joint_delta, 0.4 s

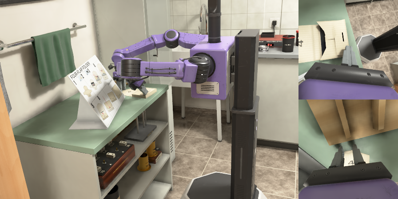R joints 104 0 47 45 106 85 15, 646 -68 12, 3 0 -100, -13 -99 0, 29. L joints 102 36 69 100 117 65 -88, 447 11 38, -25 -57 -79, -91 41 -1, 0. Torso joints 652. Base. Camera -294 1541 626, 40 -85 -35, -91 -40 -8

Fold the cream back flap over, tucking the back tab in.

R506501501501500507497497 L496496496497497497501501 B500500500
